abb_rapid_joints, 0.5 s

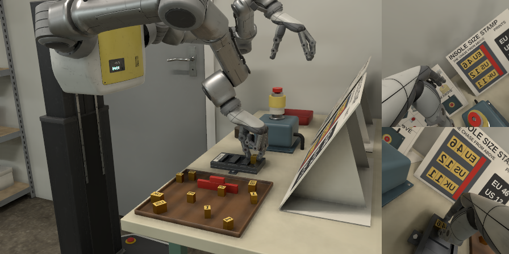R joints 99 21 -110 100 -129 63 -63, 554 37 36, 0 0 -100, 100 0 0, 5, tips 16 36 134, 17 66 136, 7 49 68, -11 47 60. L joints 48 64 -26 131 58 -99 61, 592 284 304, 0 0 -100, -100 0 0, 104, tips 9 10 133, 25 -112 135, 6 -113 135, -11 -113 131. Torso joints 700. Base. Camera 902 -974 435, -46 84 -28, 88 47 -4
T_ROB_R: MoveAbsJ [98.5,21.3,-109.9,99.8,-128.6,63.1,-62.6], vmax, fine, tool0;
T_ROB_R: g_MoveTo 5.0;
T_ROB_R: Set_thumb [16.2,36.3,134.1];
T_ROB_R: Set_index [16.9,66.1,135.6];
T_ROB_R: Set_middle [7.4,48.8,68.0];
T_ROB_R: Set_ring [-11.2,46.8,60.2];
T_ROB_L: MoveAbsJ [47.9,63.9,-26.0,131.5,58.5,-98.5,61.2], vmax, fine, tool0;
T_ROB_L: g_MoveTo 103.7;
T_ROB_L: Set_thumb [8.8,10.0,133.1];
T_ROB_L: Set_index [24.9,-112.4,134.9];
T_ROB_L: Set_middle [6.5,-112.6,135.3];
T_ROB_L: Set_ring [-11.3,-113.2,131.3];
Set_torso [700.4];
Set_base [0.0,0.0,0.0];

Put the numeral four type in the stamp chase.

T_ROB_R: MoveAbsJ [99.2,21.8,-109.6,100.2,-127.8,63.1,-63.1], vmax, fine, tool0;
T_ROB_R: g_MoveTo 10.2;
T_ROB_R: Set_thumb [15.9,31.7,134.3];
T_ROB_R: Set_index [16.7,70.3,135.6];
T_ROB_R: Set_middle [7.4,48.9,68.0];
T_ROB_R: Set_ring [-11.1,46.2,60.1];
Set_base [0.2,0.1,0.0];
